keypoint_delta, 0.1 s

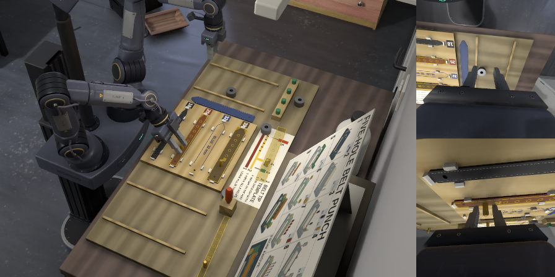R -87 1460 1185, 51 82 -25, 43 0 90, 30. L 26 1330 1536, -1 100 -1, 43 1 91, 37. Base. Camera 1524, 0 77 64, 100 -1 0

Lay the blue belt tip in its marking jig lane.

R500496500500501500500501500 L500500497501500500501500500 B500500500
